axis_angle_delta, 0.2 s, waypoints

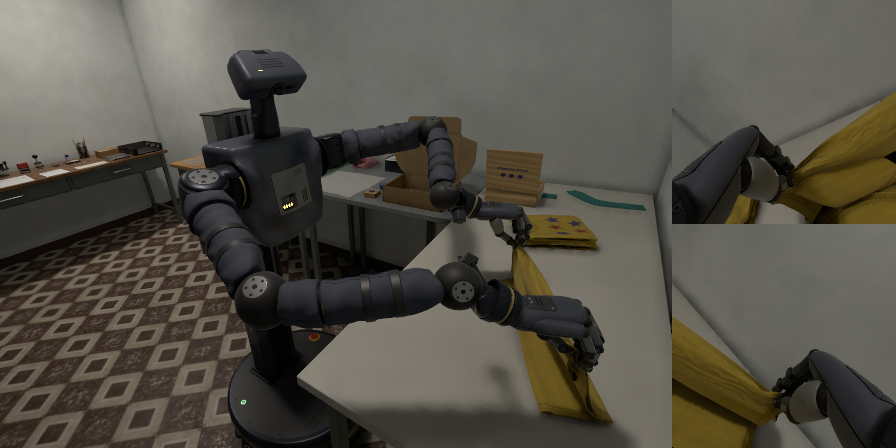R 793 -67 125, 46 21 -86, 78 36 50, 0, tips 16 39 124, 24 52 126, 4 51 126, -12 47 121, -28 49 109. L 640 261 124, 46 21 -87, -79 -36 -50, 1, tips 14 -35 125, 21 -50 126, 4 -52 126, -12 -47 122, -27 -49 110. Base. Camera 768 -598 561, -59 69 -42, 78 62 -8

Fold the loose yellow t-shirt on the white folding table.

right position: -1.4 -0.7 -1.6; rotation: 0.50 -0.85 0.19 2.3; thumb: 0.3 3.0 -1.5; index: -0.4 -1.9 -0.9; middle: 0.1 -1.0 -0.5; ring: 0.0 0.0 0.0; little: 0.0 0.0 0.0
left position: -1.4 -0.7 -1.7; rotation: 0.50 -0.87 0.05 2.0; gripper: 0.0; thumb: 0.5 -3.4 -1.6; index: -0.2 2.0 -0.9; middle: 0.1 1.0 -0.5; ring: 0.0 0.0 0.0; little: 0.0 0.0 0.0
